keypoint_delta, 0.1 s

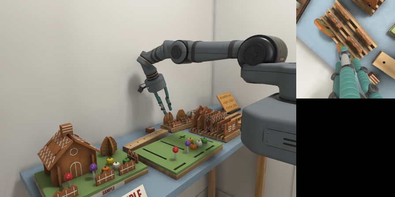R 89 273 1056, 33 91 23, 56 1 -83, 31. Base. Camera 381, -1 19 98, 100 4 0

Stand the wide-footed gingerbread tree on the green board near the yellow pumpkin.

R500504500500500500500500500 B500500500
